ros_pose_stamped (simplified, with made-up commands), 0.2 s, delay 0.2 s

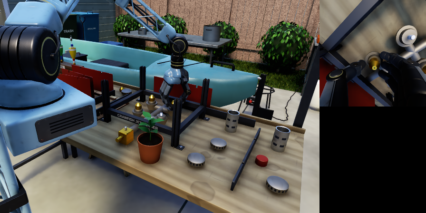R 691 50 93, 1 1 -100, -88 47 0, 42, tips 0 -32 176, 30 29 178, 0 34 178, -30 28 178. Base. Camera -97 -614 544, 65 63 -42, 71 -71 3
pose: {position: {x: 0.6915, y: 0.0505, z: 0.0928}, orientation: {x: -0.513, y: 0.858, z: 0.002, w: 0.006}}
gripper: {position: 0.0420}
thumb: {thumb_x: 0.0000, thumb_y: -0.0316, thumb_z: 0.1756}
index: {index_x: 0.0303, index_y: 0.0285, index_z: 0.1778}
middle: {middle_x: 0.0000, middle_y: 0.0336, middle_z: 0.1784}
ring: {ring_x: -0.0303, ring_y: 0.0283, ring_z: 0.1778}
base: {forward: 0.0000, left: 0.0000, turn_left: 0.000}

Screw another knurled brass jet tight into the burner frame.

pose: {position: {x: 0.6902, y: 0.0525, z: 0.0919}, orientation: {x: -0.633, y: 0.774, z: 0.003, w: 0.005}}
gripper: {position: 0.0390}
thumb: {thumb_x: 0.0000, thumb_y: -0.0323, thumb_z: 0.1755}
index: {index_x: 0.0303, index_y: 0.0301, index_z: 0.1779}
middle: {middle_x: 0.0000, middle_y: 0.0296, middle_z: 0.1784}
ring: {ring_x: -0.0303, ring_y: 0.0298, ring_z: 0.1778}
